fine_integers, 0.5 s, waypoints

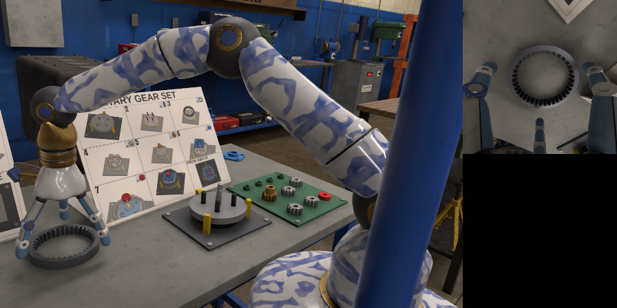R 444 418 33, 0 0 -100, 44 -90 0, 142, tips 0 -82 146, 71 41 146, -71 41 147. Base. Camera -254 447 444, 83 -46 -33, -46 -88 7
44391,41818,3315,-30558,-7089,10,14210,0,-8184,14623,7061,4102,14643,-7116,4098,14699,0,0,0

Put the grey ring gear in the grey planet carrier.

45273,41926,1354,-30561,-7078,13,13389,0,-7403,14640,6370,3633,14670,-6504,3754,14646,-2,-4,0
